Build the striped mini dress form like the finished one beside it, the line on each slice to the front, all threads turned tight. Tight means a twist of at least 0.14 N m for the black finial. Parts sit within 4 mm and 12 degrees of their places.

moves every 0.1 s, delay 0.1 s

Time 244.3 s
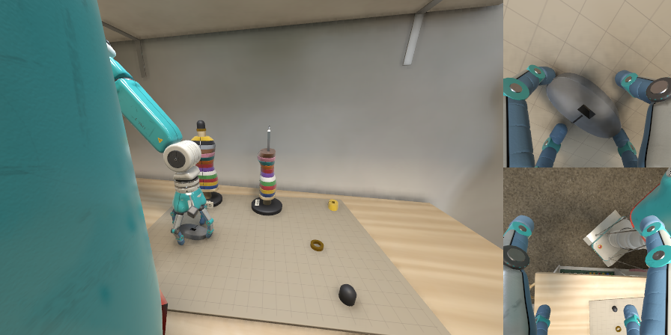C518 R578459214489594468436518575126t500427623i572500623m500572623r428500623e588422160 L456581349500600500467500406069t500544623i549500623m500461623r450500623e412470345 E556518

L500487500
L501476500500499500500i499500500
L506469503500491500500
L513464507500480500500
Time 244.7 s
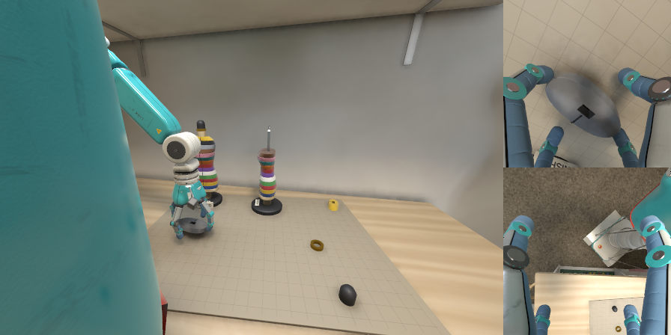C518 R578459214489594468436518575126t500427623i572500623m500572623r428500623e588422160 L457574349500600500469500405083t500549623i551500623m500452623r450500623e411467344 E556518

L521458512500471500500i497500500r502500500
L525453515500465500500i496500500
L527452517500463500500r503500500
L529454518499463501500
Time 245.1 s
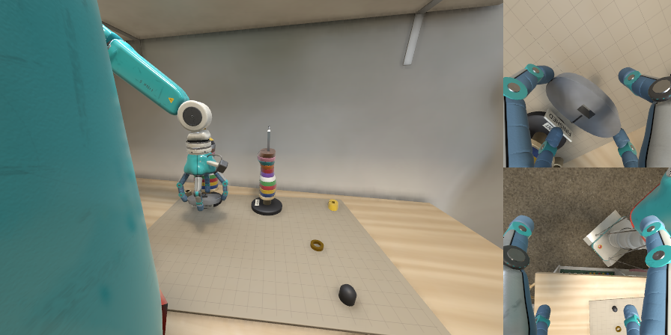C518 R578459214489594468436518575126t500427623i572500623m500572623r428500623e588422160 L468553356500600500522500402084t500549623i551500623m500451623r449500623e410458341 E556518

L530456519499463501500i496500500
L531457520500463500500r504500500
L531456521501465500500i495500500
L531456520500467500500
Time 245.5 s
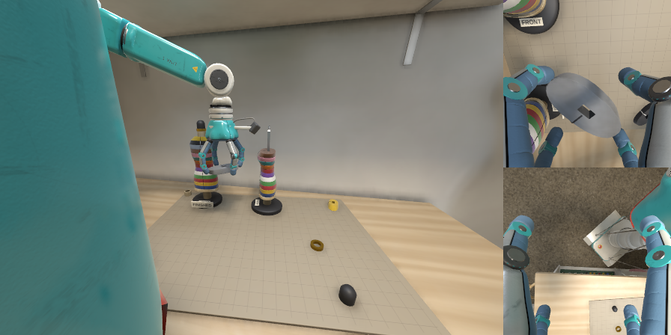C518 R578459214489594468436518575126t500427623i572500623m500572623r428500623e588422160 L480536363500600500566500425084t500549623i551500623m500451623r449500623e413459343 E556518

L531457520500467500500
L532457520500468501500r505500500
L530459518500471501500
L527462516501474500500i494500500e530501510
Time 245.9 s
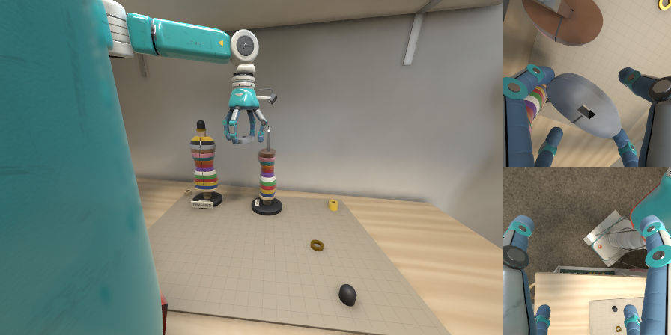C518 R578459214489594468436518575126t500427623i572500623m500572623r428500623e588422160 L495515373500600499595500469084t500549623i550500623m500451623r450500623e427464350 E556518

L521470513501479500500e526498507
L515478509501485500500i494500501r506500501
L507488504
L502496501500498500500
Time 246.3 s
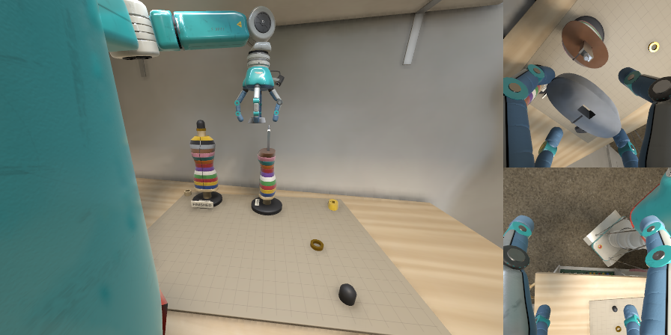C518 R578458214489594468436518575126t500427623i572500623m500572623r428500623e588422160 L502506377500600500600500492084t500549623i550500623m500451623r450500623e434463353 E556518

Li494500500
hold
L500499501r507500500
L506501506
L514502512501500501500i493500499r507500499
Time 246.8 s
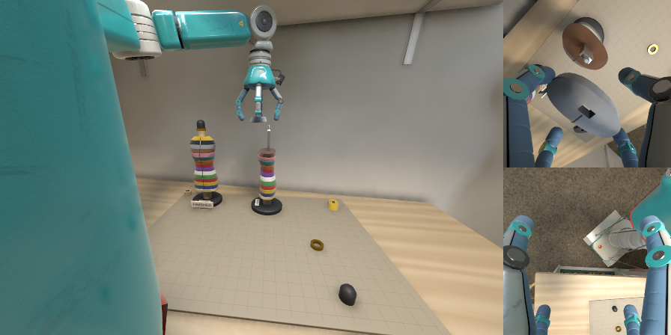C518 R578458214489594468436518575126t500427623i572500623m500572623r428500623e588422160 L503506378500600500600500493084t500549623i550500624m500451623r450500624e437464353 E556518

L517502514
L516502513r507500499
L510501508
L505501504
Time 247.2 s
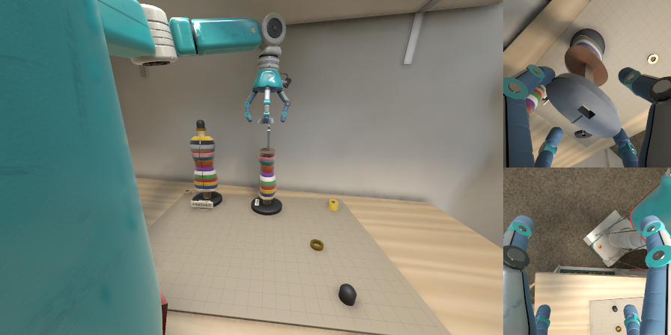C518 R578458214489594468436518575126t500427623i572500623m500572623r428500623e587422160 L509507383499600500600501493084t500549623i550500623m500451623r450500623e444466355 E556518

L502506502i493500500r508500500
L501511500
L499513499
L499510499
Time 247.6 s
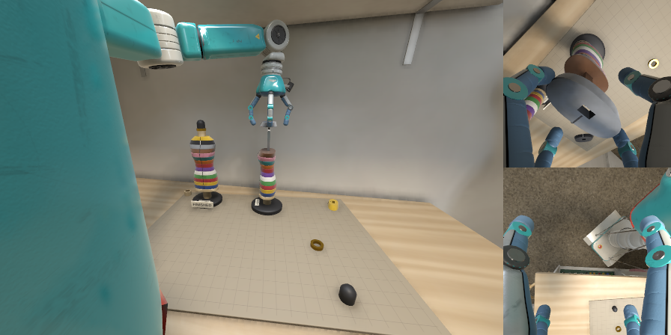C518 R578458214489594468436518575126t500427623i572500623m500572623r428500623e588422160 L511510385499600500600501493084t500549623i550500623m500451623r450500623e446468355 E556518

L499505499i492500500
L499501499
hold
Lr509500500
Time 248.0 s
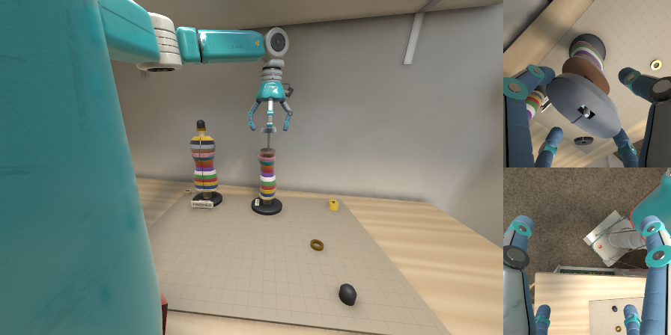C518 R578458214489594468436518575126t500427623i572500623m500572623r428500623e588422160 L511514385499600500600501493084t500549623i550500623m500451623r450500623e445469355 E556518

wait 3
L499498500
Li491500500
hold
hold
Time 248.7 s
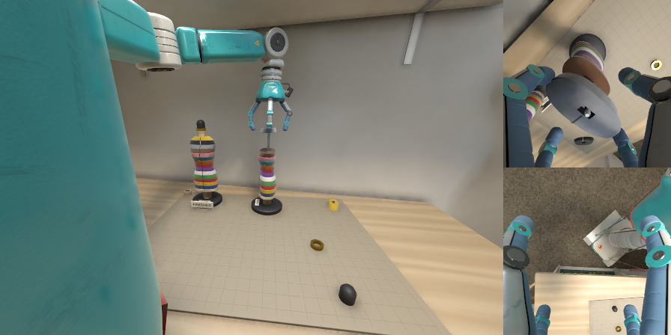C518 R578458214489594468436518575126t500427623i572500623m500572623r428500623e588422160 L511514385499600500600501493084t500549623i550500623m500451623r450500623e445469355 E556518

L500508499
L500518499
L499525499500500501500r509500500
L499527500
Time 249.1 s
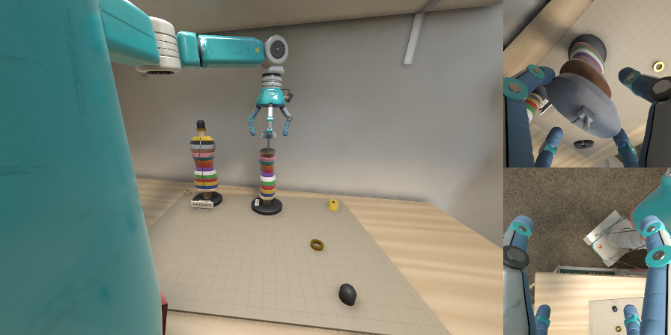C518 R578458214489594468436518575126t500427623i572500623m500572623r428500623e588422160 L511519385499600501600501493084t500549623i550500623m500451623r450500623e445470355 E556518

L499522500r510500500
L499515499
L499507499
Li490500500
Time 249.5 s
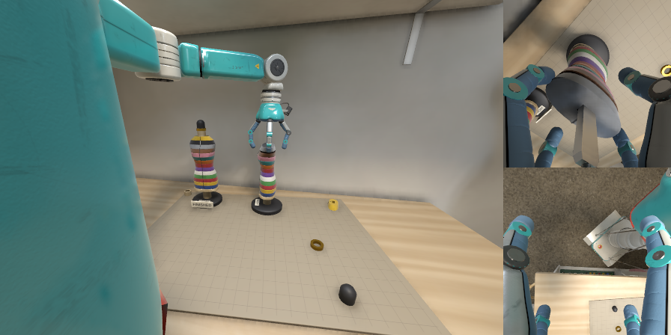C518 R578458214489594468436518575126t500427623i572500623m500572623r428500623e588422160 L511528385498600501600502493084t500549623i550500623m500451623r450500623e445474356 E556518

L499499500
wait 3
Lt500509500i499500502m500491500r501500502
Li501500502r499500502
Li502500501r498500501
Lt500502500i502500500r498500500
